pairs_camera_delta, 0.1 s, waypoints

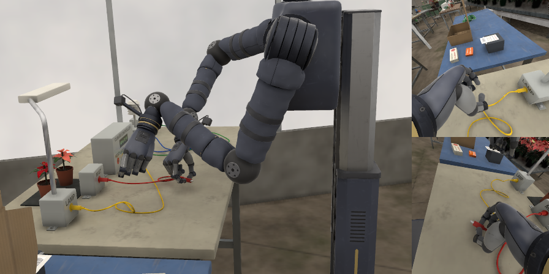R -61 147 1531, 29 96 4, -64 23 -73, 2, tips 20 34 106, 19 57 108, 6 45 63, -10 42 56, -22 42 51. L -227 104 1301, -39 89 25, 1 -27 96, 13, tips 17 -28 106, 17 -67 108, 7 -44 74, -10 -40 66, -21 -40 59. Base. Camera 571, -4 -96 -27

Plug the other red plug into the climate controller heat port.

R: position x=-4 y=-22 z=+9 rotation rx=+0.3 ry=+6.3 rz=+1.8 grip=-2 thumb thumb_x=+0 thumb_y=+11 thumb_z=-6 index index_x=+2 index_y=-11 index_z=-7 middle middle_x=+0 middle_y=+0 middle_z=+0 ring ring_x=+0 ring_y=+0 ring_z=+0 little little_x=+1 little_y=-1 little_z=+0 | L: position x=+0 y=+0 z=+0 grip=-1 thumb thumb_x=+0 thumb_y=+0 thumb_z=+0 index index_x=+0 index_y=-1 index_z=+0 middle middle_x=+0 middle_y=+0 middle_z=+0 ring ring_x=+0 ring_y=+0 ring_z=+0 little little_x=-1 little_y=+0 little_z=-1 | base forward=+0 left=+0 turn_left=+0.0
